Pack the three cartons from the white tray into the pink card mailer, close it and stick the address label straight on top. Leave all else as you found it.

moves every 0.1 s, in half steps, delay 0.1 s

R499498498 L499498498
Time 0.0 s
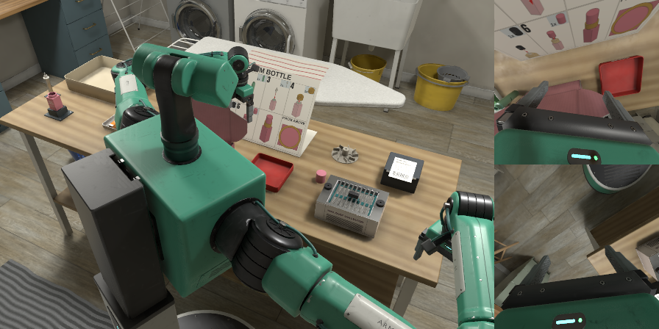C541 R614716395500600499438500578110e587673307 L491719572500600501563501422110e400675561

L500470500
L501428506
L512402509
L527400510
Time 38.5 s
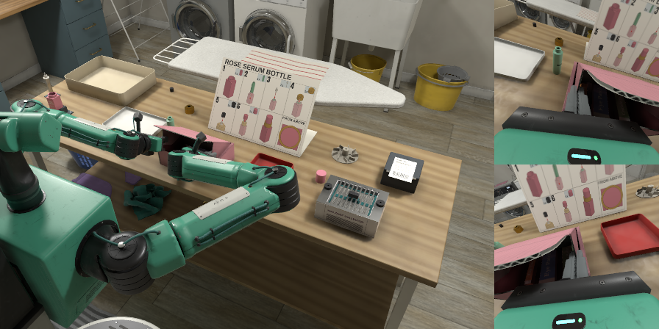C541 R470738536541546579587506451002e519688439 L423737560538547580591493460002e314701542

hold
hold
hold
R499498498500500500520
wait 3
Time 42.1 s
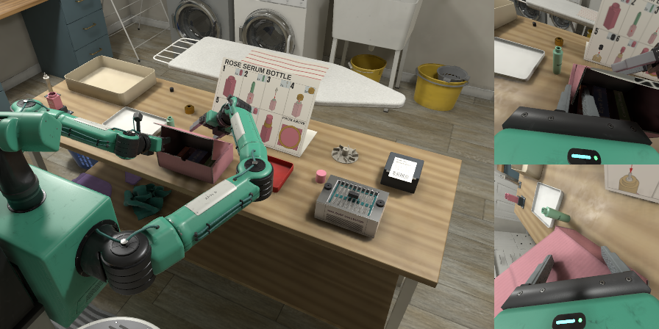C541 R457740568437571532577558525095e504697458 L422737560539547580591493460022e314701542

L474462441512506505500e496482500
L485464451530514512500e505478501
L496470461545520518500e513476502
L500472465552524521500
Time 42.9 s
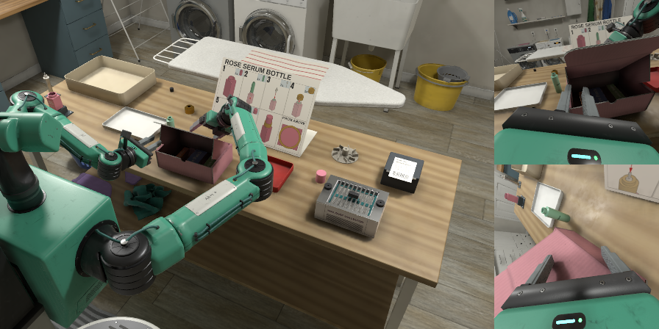C541 R457740568437571532578558525095e504697458 L419725542552514585577535447022e315693542

L509472467554524521500e506462499
L511468468555522523478e508458498
L513468471555514523500e515470498
L518462475558504524500e525486499
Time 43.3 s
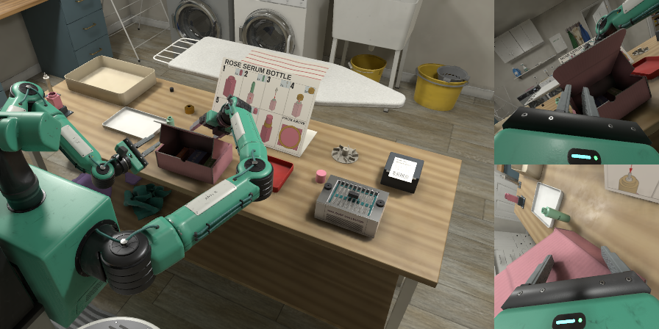C541 R457740568437571532578558525095e504697458 L421719535566490575559568456021e317684542

L523458480560496523500e531492501
L528456484558494524500e525498499
L530456487558494524500e512506500
L530454487560494523500e513492499
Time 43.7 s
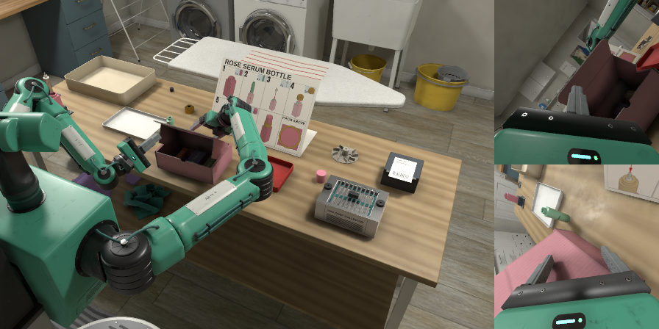C541 R457741568437571532578558525095e504697458 L426711531569472566544589491000e323682542

L532464491557498522500e519472496
L541474499554502524500e505480497
L538486505543504521500e501488497
L527494507529504513500e496496500
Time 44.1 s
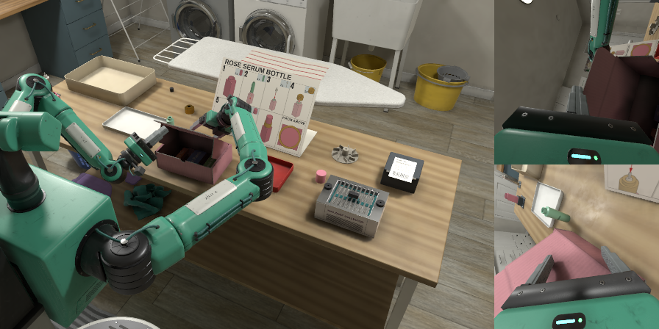C541 R457740568437571532578558525095e504697458 L434703530575459553528591531000e325678541

L515496503516504507500e494502501
Le494506501
hold
hold
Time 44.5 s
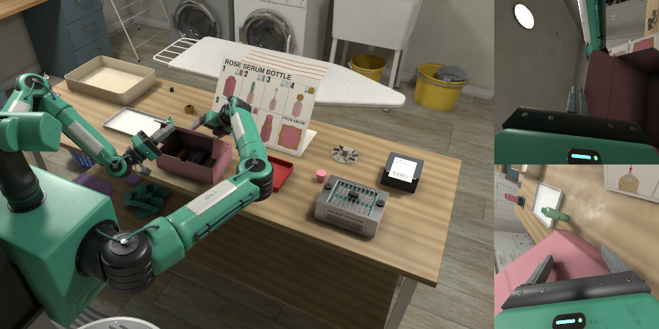C541 R457740568437571532578558525095e504697458 L438703531579458545522587543000e324678541

hold
L500498500
hold
R498496497 L499498498
hold
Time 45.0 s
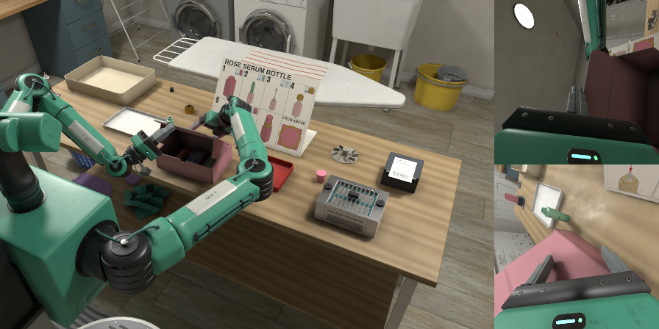C541 R457740568437571532578558525095e504697458 L438703531578458545522587543000e324678541

hold
L500496500
L509488511500496500500
L517482520500494500500
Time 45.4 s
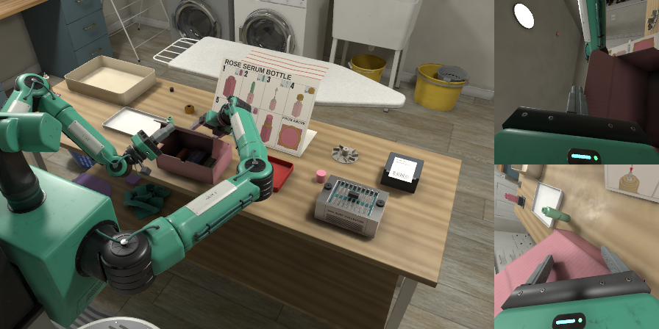C541 R457740568437571532578558525095e504697458 L438702532578458546522587543000e324678541

L513496513500496500500
L503516501
L495526491e513516502
L491528484
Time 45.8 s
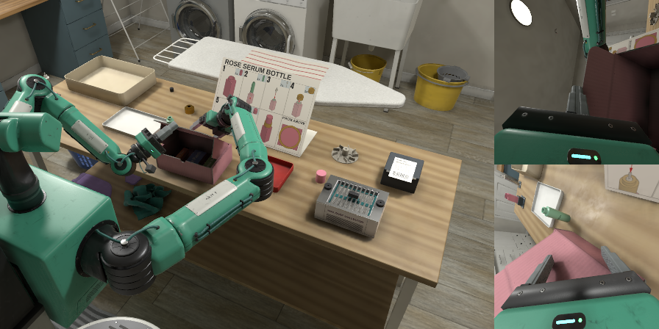C541 R457740568437571532578558525095e504697458 L440703534577457547521587544000e326679541

L493534483
L495540487
L497542495e500548504
L500544500e491558505
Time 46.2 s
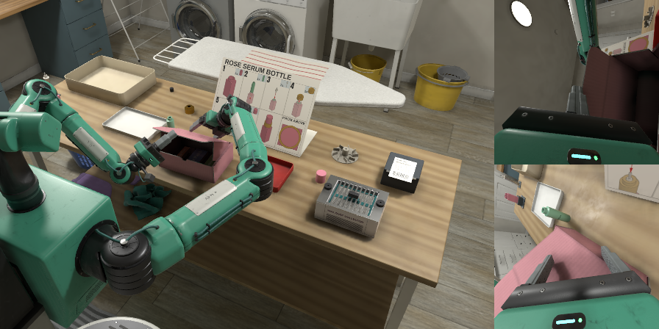C541 R457740568437571532578558525096e504697458 L439710531577457547521587544000e328683542

L500550504496498505500e495550503
L504556507490498506500e505538501
L508556514480500509500e504524500
L512550516473500513500e498510501
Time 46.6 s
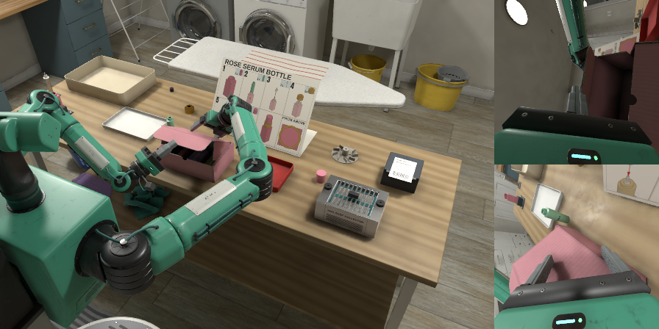C541 R458740569437571533578557526096e504697458 L438720531578461550519590540000e327693543

L510536517470500515500e492496502
L507526517466500518500
L509518520466500518500
L511512523465500516500e490472499
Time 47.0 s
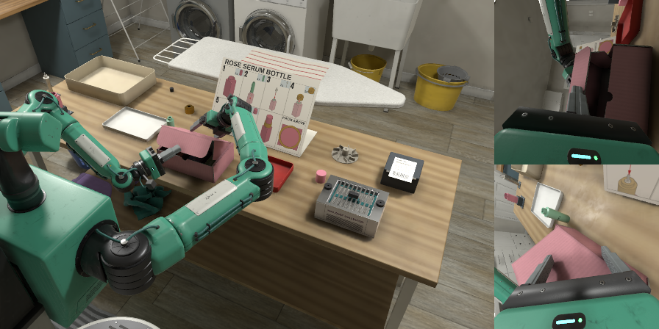C541 R457740568437571532578557526096e504697458 L440728535581482556509598519000e326694543

L512506525469500514500e488468500
L511500523473500513500e492470498
L511502523478500510500e495474499
L510502522485500506500
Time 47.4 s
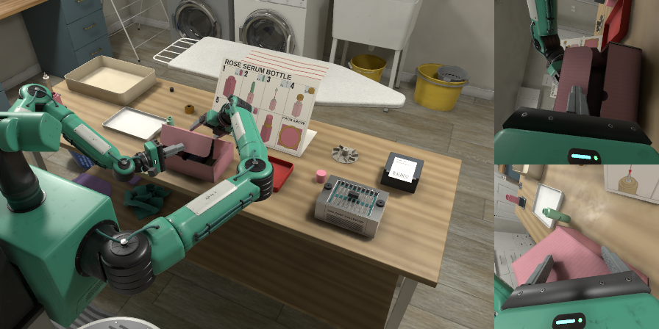C541 R457740568437570532577558525095e504697458 L443730539582503558499600497000e323688543

L507504517493500504500
R497504495501498497500 L504504511
R497504495506498494500 L501512502
R496506493512498493500 L496522493
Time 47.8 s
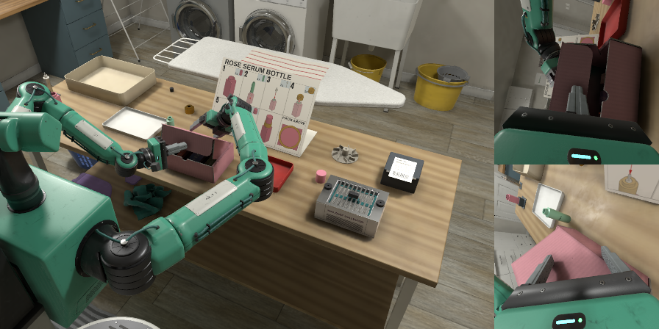C541 R457740568437570533578558526095e505697458 L444731542582508557496600492000e322686542

R496504493517500493500 L494526490
R496504493520500491500 L495526487
R496504493520500491500 L496520489e507516500
R496504493520500491500 L496516489e505506501
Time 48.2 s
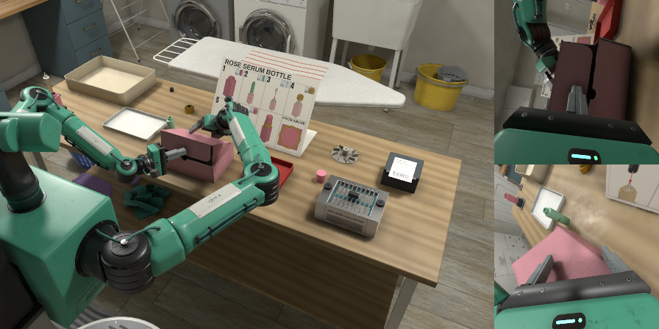C541 R457741568441569542581549533095e508697454 L443737540582507557496600492000e323690543

R499506494519500489500 L491508480e504508500
R497506495516498491500e511498487 L487502470e501508502
R497506495510498494500 L490498478e500506500
Le500502500
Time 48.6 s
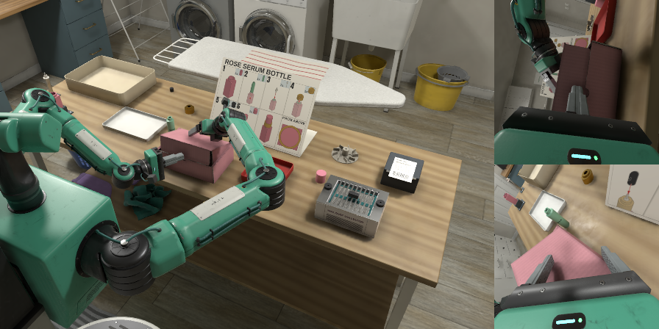C541 R457741567445566551583540538095e512697450 L441739536582508557496600492000e324692543

hold
L499498498
R498502497502500496500
R497504495513500490500
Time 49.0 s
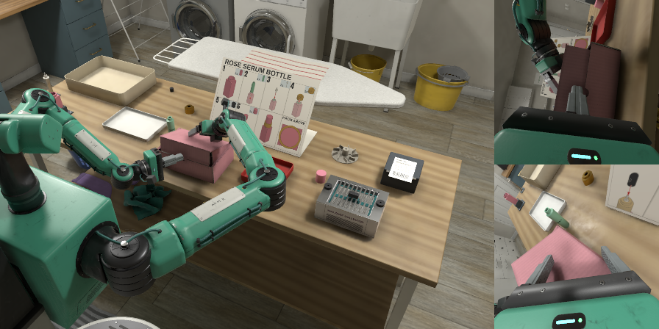C541 R457741567445566552584539539095e512697449 L441738535582508557496600492000e324692543

R497508495526498485500
R497512495534498482500
R497512495536500481500
R498510497534500482500
